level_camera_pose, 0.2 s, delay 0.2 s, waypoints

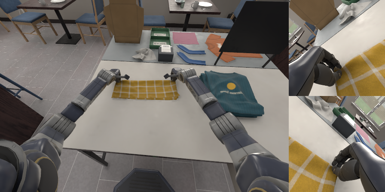R 203 607 620, -1 98 21, -5 -21 98, 0, tips 15 43 123, 21 56 125, 4 56 124, -12 54 122, -28 56 109. L -182 605 609, 0 98 21, -1 21 -98, 0, tips 15 -42 122, 21 -56 125, 4 -56 124, -12 -55 122, -28 -56 109. Base. Head 5 52. Camera 1430, 0 79 61, 100 0 0
R551652405499598521495479598000t500500500i500500500m500500500r500500500l500500500 L455651402500598521499521402000t500500500i500500500m500500500r500500500l500500500 B500500500 E500500

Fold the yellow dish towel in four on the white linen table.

R551651406499599517495483598022t500485501i500510500m500510501r500512500l501513500 L455651403500598518499518402023t500515502i500492501m500489501r500487500l500487500
